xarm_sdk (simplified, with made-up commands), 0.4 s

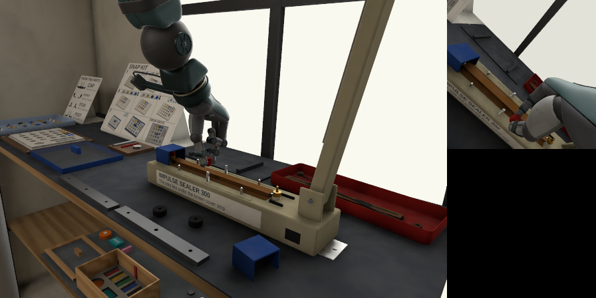R 88 -508 115, 0 0 -100, 2 -100 0, 3, tips 15 33 124, 16 58 126, 7 44 63. Base. Camera -323 -80 310, 63 -72 -28, -75 -66 3
arm.set_servo_cartesian([87.8, -508.4, 115.1, -179.7, -0.3, 1.0])
arm.set_gripper_position(24)
arm.move_thumb(15.1, 33.3, 124.1)
arm.move_index(15.8, 57.5, 125.6)
arm.move_middle(6.7, 44.4, 63.2)
base.move(0.0, 0.0, 0.0)

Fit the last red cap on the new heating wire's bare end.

arm.set_servo_cartesian([-6.5, -542.6, 115.1, -179.9, -0.2, -8.5])
arm.set_gripper_position(0)
arm.move_thumb(16.9, 47.0, 120.0)
arm.move_index(18.0, 43.9, 120.8)
arm.move_middle(6.6, 44.4, 63.1)
base.move(0.1, 0.0, 0.0)
